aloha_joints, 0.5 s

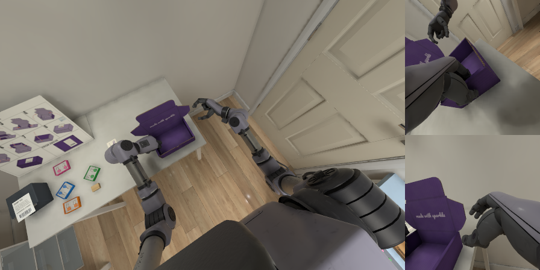R joints -6 13 112 58 -40 6, 515 -183 936, 32 76 -57, 92 -13 36, 52, tips 15 13 124, 24 80 125, 5 80 125, -11 40 66, -27 37 59. L joints 16 -7 92 35 -99 -83, 485 107 837, 12 -7 -99, 2 100 -7, 3, tips 15 -38 123, 21 -56 125, 5 -56 125, -12 -43 56, -28 -40 51. Torso joints 578. Base. Camera 205 -27 1583, 27 -16 -95, -52 -86 0
[0.274, -0.122, 1.601, 0.607, -1.720, -1.456, 0.03, 0.015, -0.038, 0.123, 0.021, -0.056, 0.125, 0.005, -0.056, 0.125, -0.012, -0.043, 0.056, -0.028, -0.040, 0.051, -0.100, 0.235, 1.957, 1.015, -0.703, 0.105, 0.54, 0.015, 0.013, 0.124, 0.024, 0.080, 0.125, 0.005, 0.080, 0.125, -0.011, 0.040, 0.066, -0.027, 0.037, 0.059, 0.578, 0.000, 0.000, 0.000]

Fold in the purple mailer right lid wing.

[0.265, -0.121, 1.594, 0.605, -1.716, -1.459, 0.00, 0.019, -0.067, 0.108, 0.020, -0.039, 0.118, 0.005, -0.040, 0.116, -0.012, -0.043, 0.056, -0.028, -0.040, 0.051, -0.027, 0.039, 1.871, 0.450, -0.571, 0.852, 0.54, 0.015, 0.014, 0.124, 0.024, 0.080, 0.125, 0.005, 0.080, 0.125, -0.011, 0.040, 0.066, -0.027, 0.038, 0.059, 0.578, 0.000, 0.000, 0.000]
